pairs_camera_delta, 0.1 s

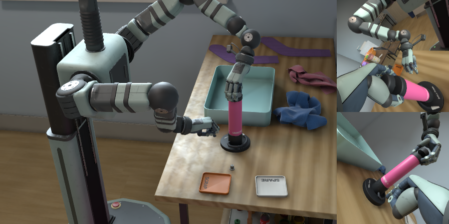R 167 84 1859, 58 63 52, 79 -58 -18, 0, tips 18 37 67, 15 39 104, 5 36 63, -8 34 56. L 232 -61 1803, 7 84 53, 57 -47 67, 43, tips 5 -11 104, 19 -66 105, 4 -68 105, -11 -62 103. Base. Camera 1158, -7 -84 -54

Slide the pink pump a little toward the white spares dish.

R: position x=-8 y=-3 z=-6 rotation rx=-0.1 ry=-0.8 rz=+1.3 thumb thumb_x=+0 thumb_y=+0 thumb_z=+0 index index_x=+0 index_y=+1 index_z=+0 middle middle_x=+0 middle_y=+0 middle_z=+0 ring ring_x=+0 ring_y=+0 ring_z=+0 | L: position x=+0 y=+0 z=+0 rotation rx=+0.1 ry=+0.2 rz=+0.2 grip=-15 thumb thumb_x=+5 thumb_y=-30 thumb_z=-7 index index_x=-1 index_y=+15 index_z=-3 middle middle_x=+0 middle_y=+12 middle_z=-3 ring ring_x=+0 ring_y=+5 ring_z=-1 | base forward=+0 left=+0 turn_left=+0.0
